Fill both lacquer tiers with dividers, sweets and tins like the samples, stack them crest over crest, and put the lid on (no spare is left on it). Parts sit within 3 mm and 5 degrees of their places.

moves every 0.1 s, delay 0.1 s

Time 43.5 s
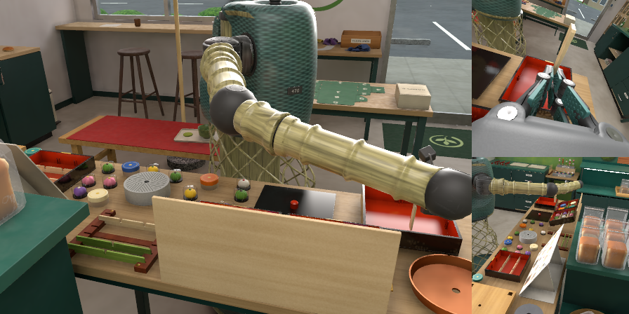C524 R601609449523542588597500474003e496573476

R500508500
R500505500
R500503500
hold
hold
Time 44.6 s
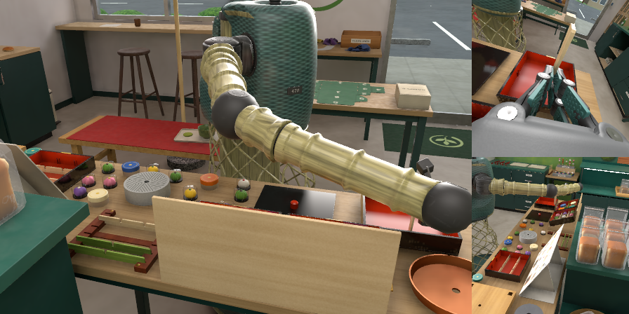C524 R601615449523542588597500474003e497575477

R501505500500500500538
hold
R500500501
hold
R500499501499500500500
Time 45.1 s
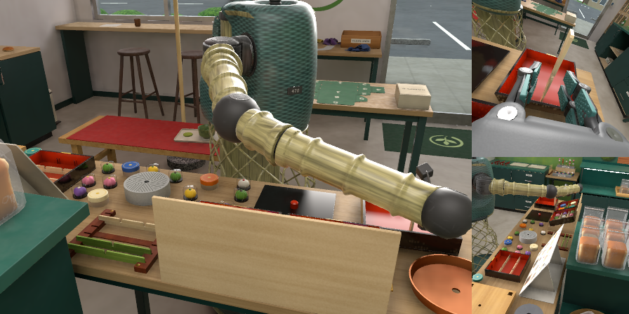C524 R601617449523542588597500474044e498578477

R501496503496500501500
R501491505491500502500
R502485508483500504500
R502482510475500507500
R502482509468500508500e478450500
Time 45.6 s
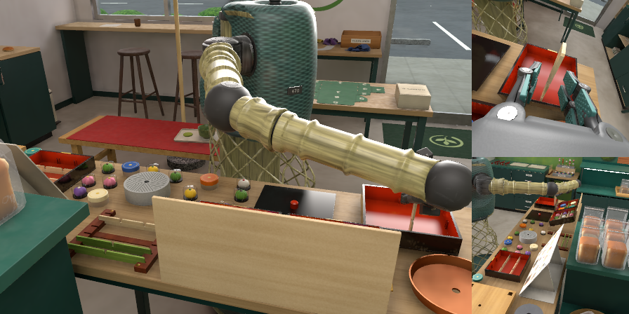C524 R601613451521558578597500474044e493570476

R502487506464500509500e481448503
R500493502463500510500e487449505
R500497499463500510500e493451507
R500499498466499509500
R500499498471499508500
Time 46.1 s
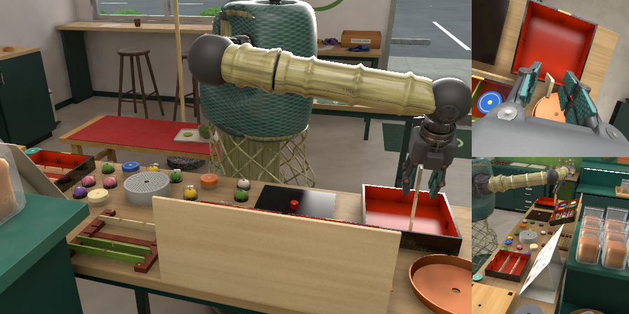C524 R602609453507596525597500474044e485544478

R500499499480500505500
R500499499488500503500
R499500499494500502500
hold
R501500500
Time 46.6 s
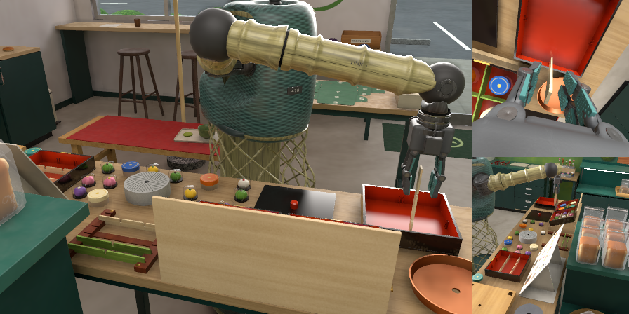C524 R601609452499600498597500474044e487531481

R501500501500500500500
R501500501e500504499
hold
R499500499
hold
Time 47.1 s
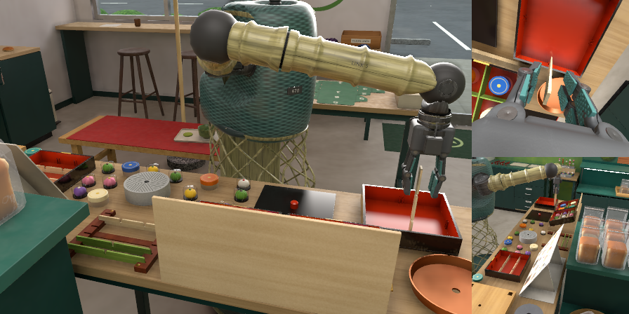C524 R602609452499600498597500474044e487532481

hold
hold
hold
R500499500495500501500
R500499500489500503500
R500499500481500505500
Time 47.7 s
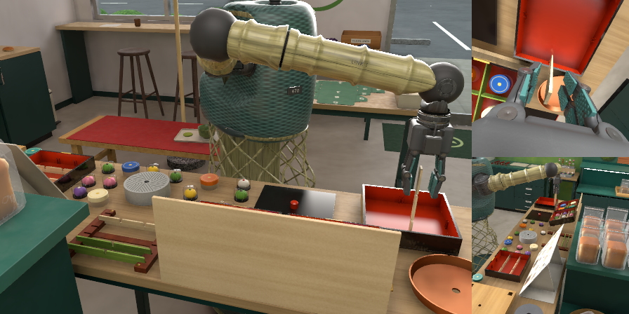C524 R601609452498600493597500474044e487531481

R500499499473500507500e516472510
R501500500468499508500
R501502500466500509500e533473513
R501507502465500510500
R502513505465500510500e552487514
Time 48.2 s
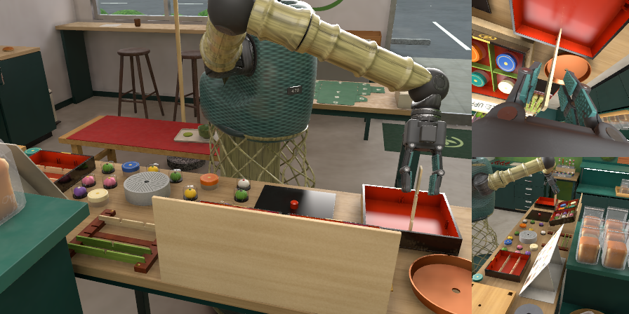C524 R601610452484578439597500474044e502515488

R503517507466500509500e558497514
R503520509468500509500e563506514
R503520509473500507500e557512512
R503518509480500505500e545516509
R502513507488500504500
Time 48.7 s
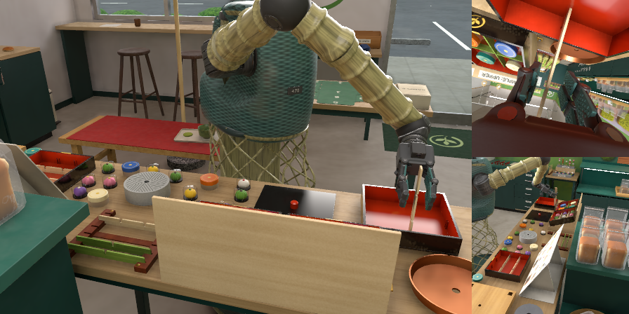C524 R603619455476538410597499474044e526516493

R502509505494500502460
R502503503497500501460
R501501502499500500460
R500500500500500500474
hold
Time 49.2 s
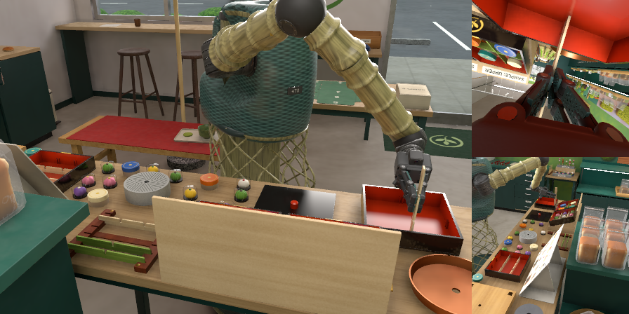C524 R603622457476529407597500474003e535520495

R499500500
R499499500
R499492500
R498483501e492489501
R494471505e486480503
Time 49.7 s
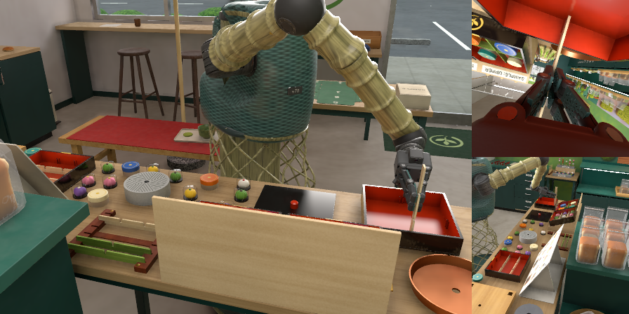C524 R603620457476529407597500475003e534519495

R487464509e480473505
R477464516e474469506
R467468522e477460513
R459471523e479454520
R455473520e470460516
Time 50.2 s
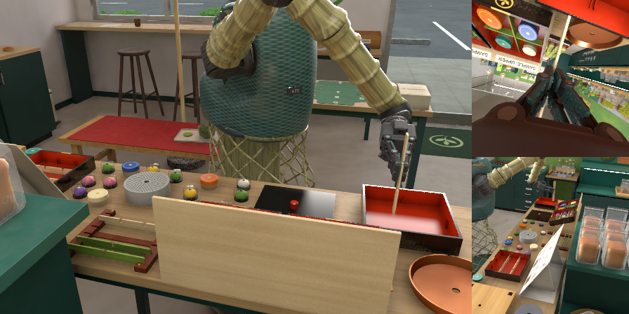C524 R591603464477529407597500476003e523504499

R455475509e460471508
R457476493e455477505
R462476476e453481504
R468476466e453485504
R473477461e457489503
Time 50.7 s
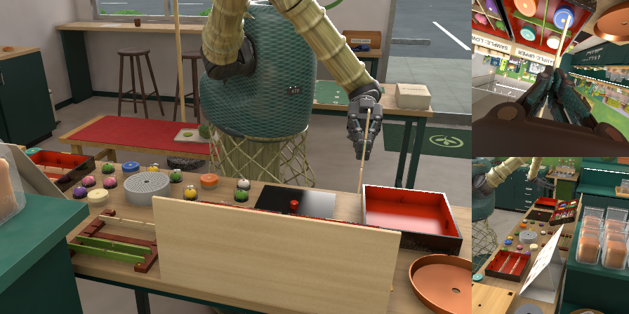C524 R569590462476529407597500475003e502488504

R478481461e463493502
R484486470500500500500e474496501
R491492482
R497496493
hold
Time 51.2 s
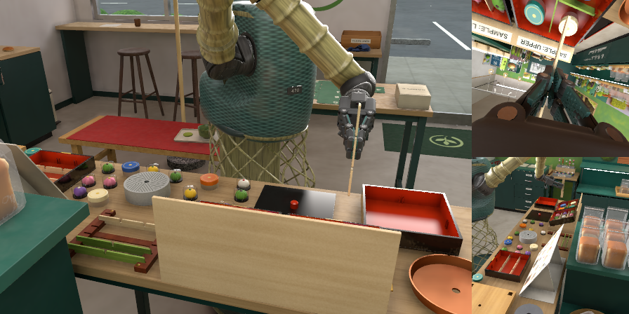C524 R560582446476529408597500474003e486484505

hold
R500500500
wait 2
B500500498
B500500492
B500500482
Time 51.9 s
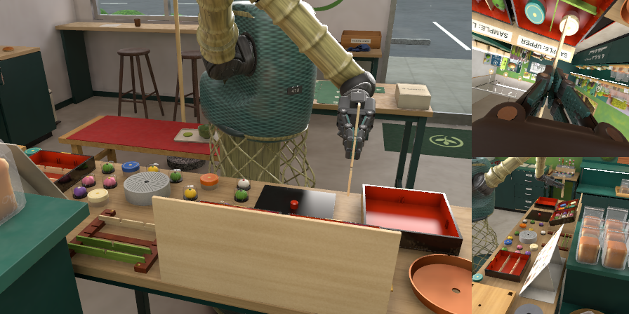C524 R559582446475529408597500474003e485484505

B500500471
R498499500 B500500462
B500500453
R499499501 B500500445
R499500501 B500500438
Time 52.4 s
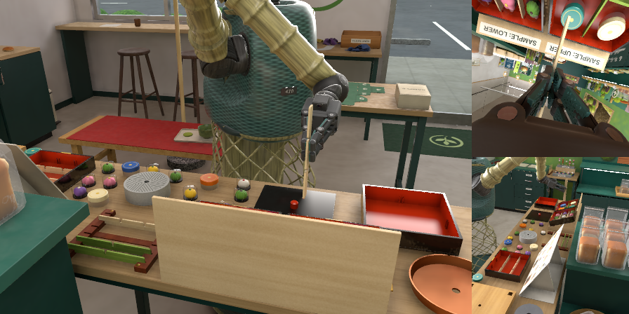C524 R532582443463529412592500461003e469484511

B500500432
B500500426
B500500422
R499499501 B500500420
B500500419
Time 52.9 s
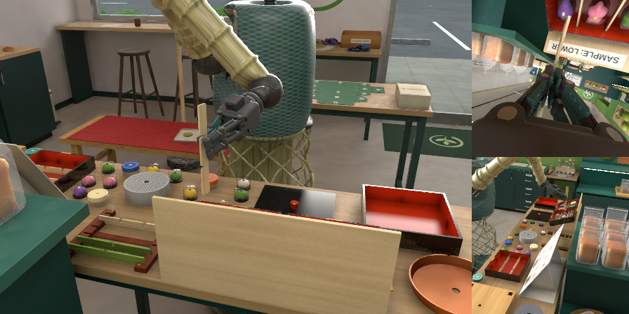C524 R477582450441529425579500438003e436484531

B500500419
B500500420
B500500422
B500500425
B500500430
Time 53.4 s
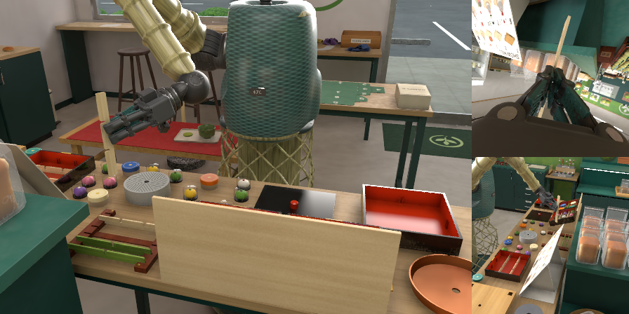C524 R421582473421529445557500418003e406484564

B500500436
R502499499 B500500443
B500500451
B500500460
R501500499 B500500469
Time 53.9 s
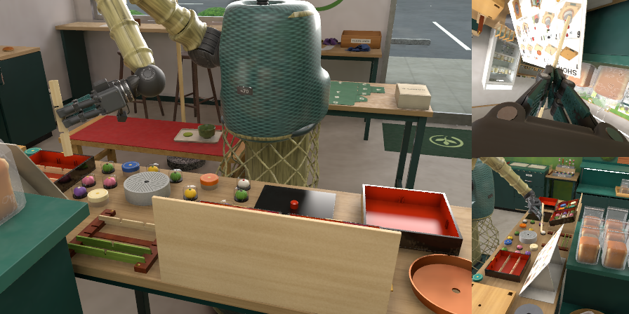C524 R387582500412529464538500408003e390484593

B500500479
R502500499 B500500489
R503500498
hold
hold
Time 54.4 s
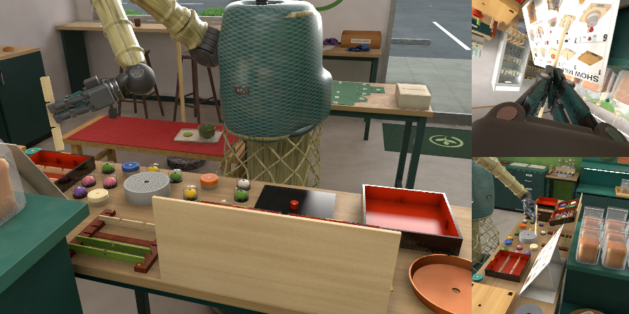C524 R380582507410529469533500405003e388484602

hold
R498502503501504497500
R494506506502509493500
R489513511503516487500e487511503
R483518517503523482500e480517506
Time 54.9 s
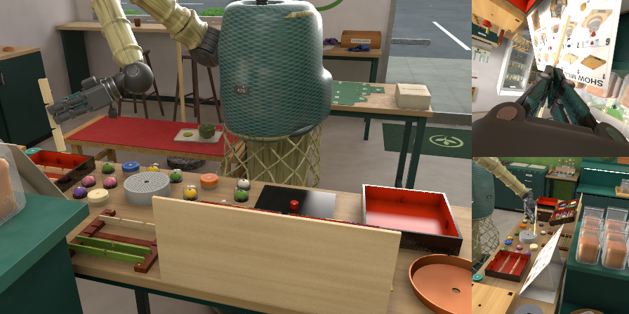C524 R378584509410536477524500403003e387485602

R477524522502528477500e473523511
R474527525499530475500e468527517
R474529527496530475500e465530523
R473529527494530476500e464532528
R473529526491530476500e464534534
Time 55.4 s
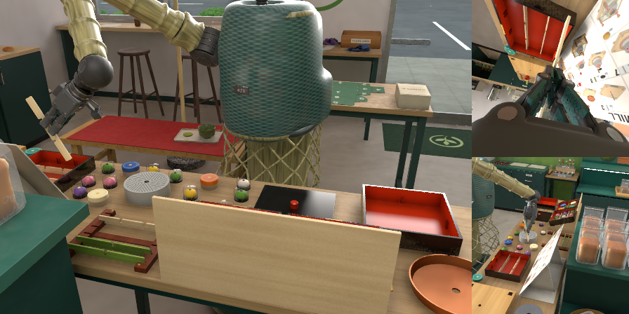C524 R365597522433572519472499404003e372497610

R474529525488531477500e464535541
R474528525486531479500e466536547
R474528525484530481500e468536554
R473528526481530483500e471537562
R473528525479531485500e475538567
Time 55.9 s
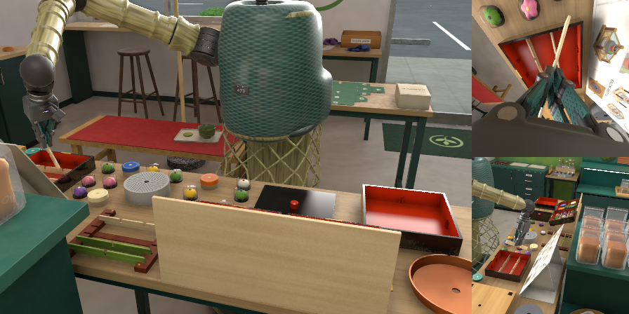C524 R351613535481596522424500435003e354516632

R474527523477530488500e480540570
R475526522476530491500
R477524521477528494500
R480520518479525496500
R486514512484518498500
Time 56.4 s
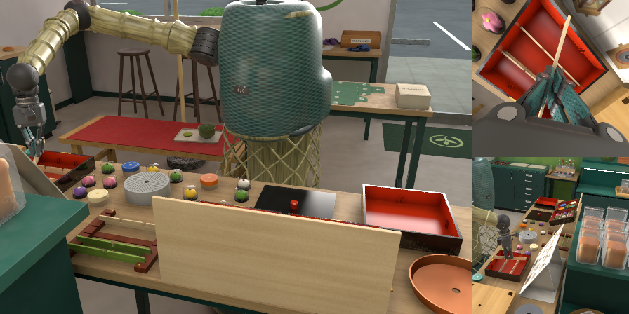C524 R337627547502599484401500485003e344536669

R491508507490511500500
R497503503496505501500
R500500501499502500500
R501499500500501500500
hold
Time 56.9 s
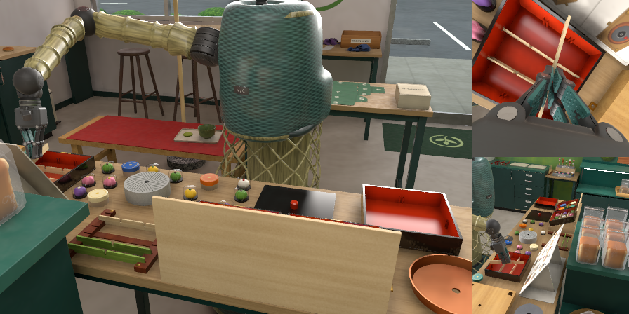C524 R333630550500596471400500500003e345544682

hold
R501500499
hold
hold
hold
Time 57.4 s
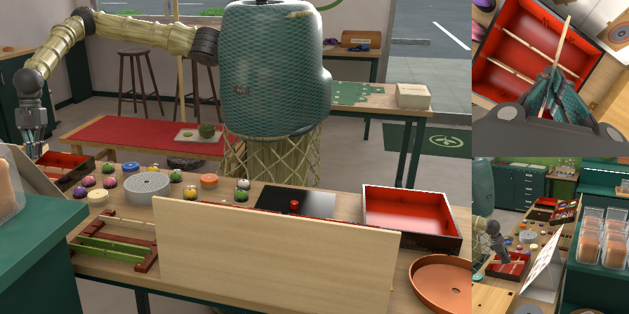C524 R333631550500596471400500501003e345544682

hold
hold
hold
R501499501
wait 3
R500501501499499500500
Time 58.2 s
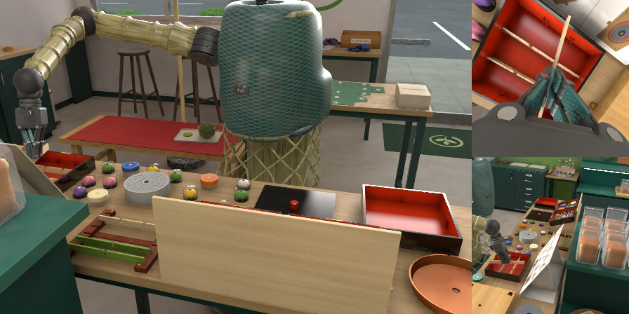C524 R333630550500596471400500501003e345544682

R500503503
R500508504
R500513502500501500500e499506499
R501512500500505500500e499504498
R501507499500511501500e499502497
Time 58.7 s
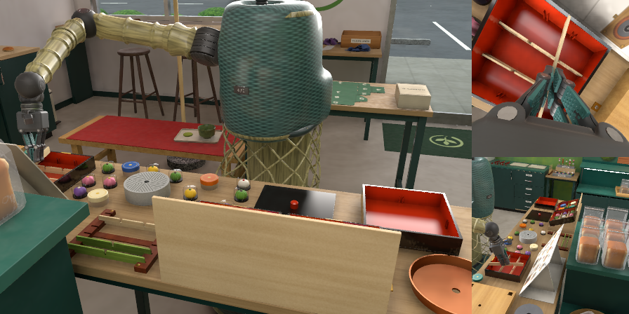C524 R333635551500596470400500501003e344546683

R502503499500516501500e500497498
R503502501500517500500
R502501501500513500500
R501502501500507500500
R501506499
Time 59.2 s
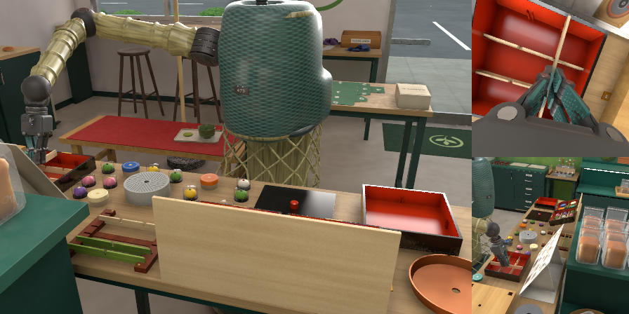C524 R333637551492595471403500526003e344545682

R501511499
R501514499
R501515500
R501514501
R500511501
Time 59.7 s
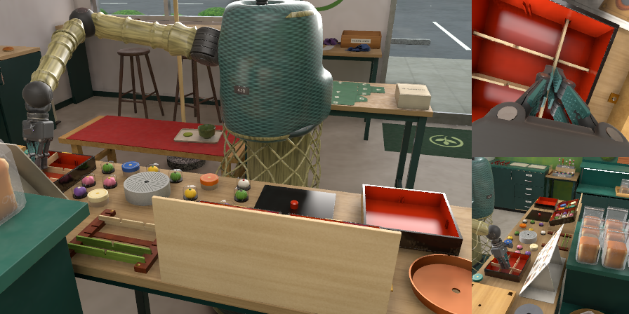C524 R334642551492596472404500527003e344545680

hold
R500509501
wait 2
R500507501
R500504501
R500498501
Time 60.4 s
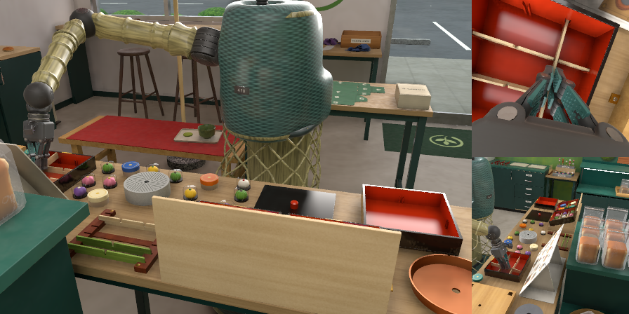C524 R334642551492595471404500527003e344545680

R500491501501500500500e500502503
R500483500e501499506
R501481500
R501481500
R501482499
